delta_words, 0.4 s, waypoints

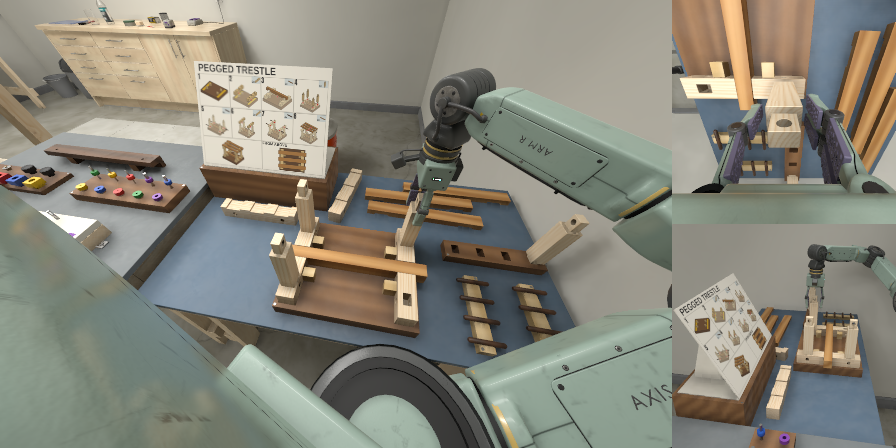R 193 376 376, 0 100 0, 18 0 98, 54. Base. Head 31 49. Camera 575, 0 75 66, 100 0 0

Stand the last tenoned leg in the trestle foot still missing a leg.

R right 3 up 67 tipaway 0 B500500500
